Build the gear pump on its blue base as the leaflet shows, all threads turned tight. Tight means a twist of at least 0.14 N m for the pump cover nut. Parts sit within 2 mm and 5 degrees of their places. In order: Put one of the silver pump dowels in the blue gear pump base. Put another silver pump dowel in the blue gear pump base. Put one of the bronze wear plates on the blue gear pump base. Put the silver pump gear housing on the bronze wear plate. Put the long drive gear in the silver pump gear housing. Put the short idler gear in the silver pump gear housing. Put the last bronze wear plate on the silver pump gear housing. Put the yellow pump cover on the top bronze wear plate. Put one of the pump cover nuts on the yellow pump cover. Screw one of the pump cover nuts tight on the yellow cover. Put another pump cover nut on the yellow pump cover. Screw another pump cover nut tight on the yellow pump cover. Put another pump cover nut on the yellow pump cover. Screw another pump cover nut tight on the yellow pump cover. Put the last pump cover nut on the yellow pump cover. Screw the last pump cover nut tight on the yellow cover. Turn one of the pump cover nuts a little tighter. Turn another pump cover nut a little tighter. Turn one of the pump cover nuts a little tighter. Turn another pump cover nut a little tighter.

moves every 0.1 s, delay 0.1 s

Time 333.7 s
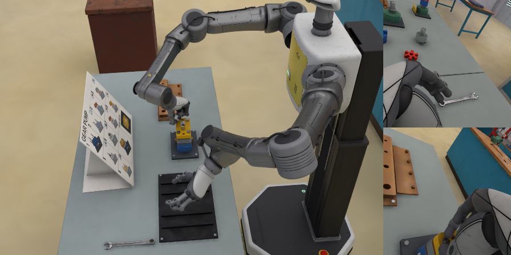C541 R480794594500600500561500580005t517535623i518565624m507547570r488545563e501714641 L479783490422559523513479597068t512491634i526407635m507407635r489456571e562699449

Rt499497499i499504500m500499508r501499506
Ri500502500m499500506r500499505
Rr500499504
R500499502m500501502
R500492502
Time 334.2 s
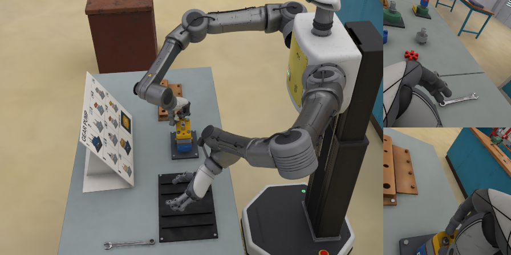C541 R480794594500600500560500580010t517532622i518569623m507547579r489544571e501714641 L479783490422559523513479597068t512491634i526407635m507407635r489456571e562699449

R502485500r500500501
R506481496500498500500i500499500e502483494
R510483490500496500500e503482485
R516489481500494500500e504489478
R521496474500492500500e505498475
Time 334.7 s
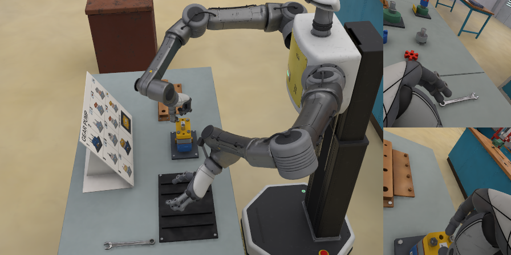C541 R484787588500600500555500583010t517532622i518569623m507547580r489544571e502706637 L479783490422559523513479597068t512491634i526407635m507407635r489456571e562699449

R523499471500490500500e507499472
R522500473500490500500e507501472
R519500477500492500500
R515501484499494500500
R508502492
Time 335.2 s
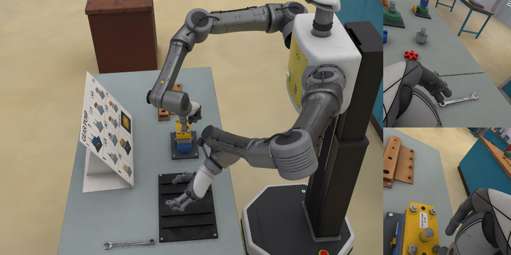C541 R492788576500600500543500590010t517532622i518569623m507547580r489544571e504706625 L479783490422559523513479597068t512491634i526407635m507407635r489456571e562699449

R503500499
hold
hold
R498506504500499500500
R494513506
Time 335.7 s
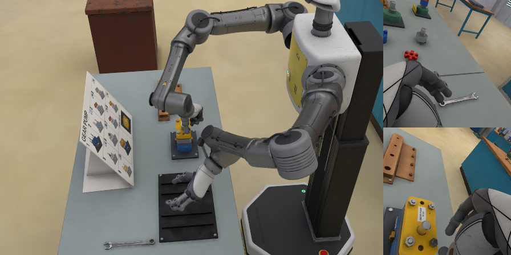C541 R492790576500600500542500591010t517532622i518569623m507547580r489544571e504707625 L479783490422559523513479597068t512491634i526407635m507407635r489456571e562699449

R495516506500499500500
R498514503t500502500i500499500
R501508501t501505500i500496500
Rt501505500i500496500
Rt501505500i500496501
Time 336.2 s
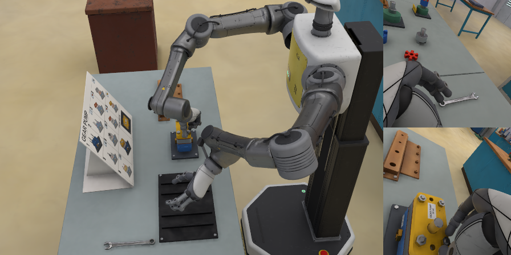C541 R491795577500600500541500591004t517536622i519566623m507547580r489544571e504710624 L479783490422559523513479597068t512491634i526407635m507407635r489456571e562699449

Rt501505500i500496500
Rt501505500i500495500
Rt501505500i501495500
Rt500501500i500499500
Rt501511496i502490495m499499499r500500498
